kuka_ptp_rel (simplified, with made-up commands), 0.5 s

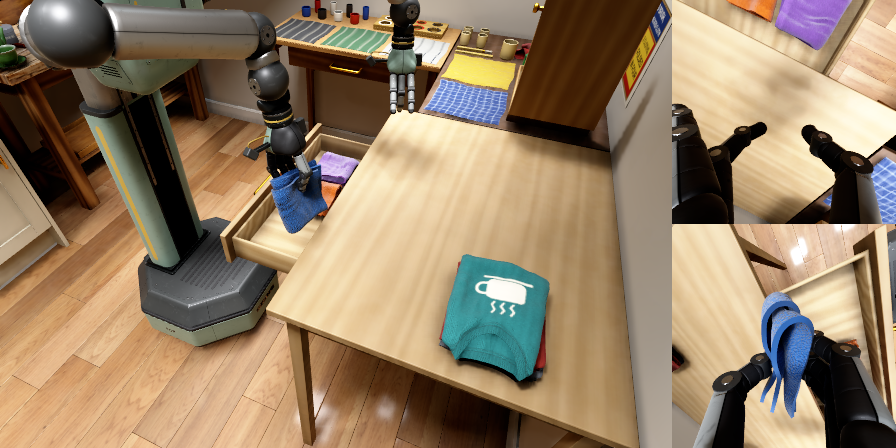R joints 113 35 -114 109 -72 3 2, 551 -177 934, 19 -2 -98, -92 34 -19, 9, tips 0 -14 146, 23 15 146, 0 12 147, -23 15 147. L joints 113 34 -125 76 -61 27 65, 662 253 941, 10 -18 -98, -32 92 -20, 40, tips 0 30 145, 23 -101 131, 0 -28 147, -23 -102 129. Torso joints 686. Base. Camera 905 -811 1508, -27 66 -70, 92 38 1

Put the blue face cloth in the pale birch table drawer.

R: PTP_REL {A1 2.28, A2 -0.53, A3 -2.41, A4 1.27, A5 -0.01, A6 5.07, A7 15.16}
R: GRIP(0.0)
L: PTP_REL {A1 0.06, A2 -0.02, A3 0.00, A4 -0.04, A5 -0.05, A6 0.07, A7 -0.03}
L: GRIP(39.8)
